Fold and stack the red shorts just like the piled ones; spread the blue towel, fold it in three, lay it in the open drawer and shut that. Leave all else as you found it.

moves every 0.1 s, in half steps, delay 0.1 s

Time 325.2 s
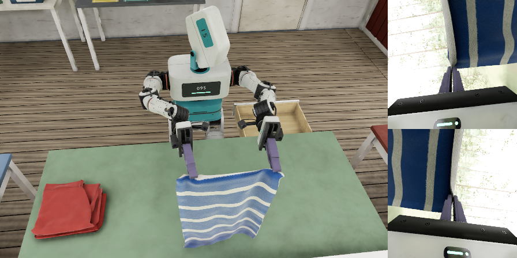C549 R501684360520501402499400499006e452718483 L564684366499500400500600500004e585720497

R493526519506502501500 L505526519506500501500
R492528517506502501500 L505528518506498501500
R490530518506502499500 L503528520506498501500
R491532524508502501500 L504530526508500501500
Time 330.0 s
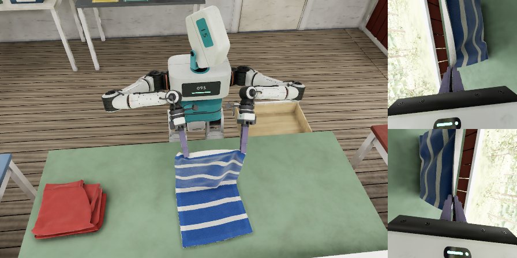C549 R494759434521568430506428431006e408730492 L557759440492568427494573568004e628736518

R499500492 L503502491 B495500500
R498500488 L504500489 B494500500
R500502484 L504500485 B492500500
R499502482 L504500483 B491500500
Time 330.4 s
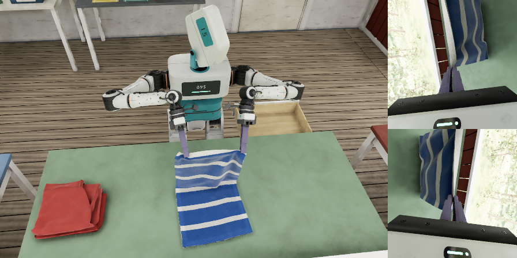C549 R494759434521568430506428431006e408731494 L557759440492568427494573569004e627736520

R499502482 L503502481 B490500500
R501502478 L505502477 B488500500
R500502476 L504502475 B487500500
R500500474 L504500475 B486500500
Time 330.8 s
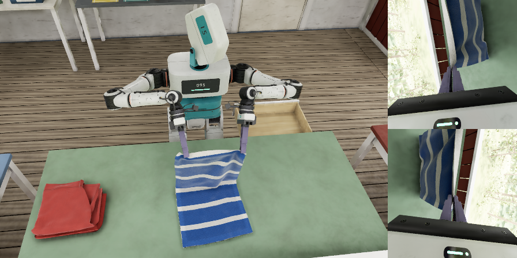C549 R494759434521568430506428431006e409731498 L557759440492568427494572569004e625736523

R500502472 L504500473 B486500500
R502502469 L506500471 B485500500
R501502467 L505500469 B485500500
R501502467 L505500469e486490490 B484500500
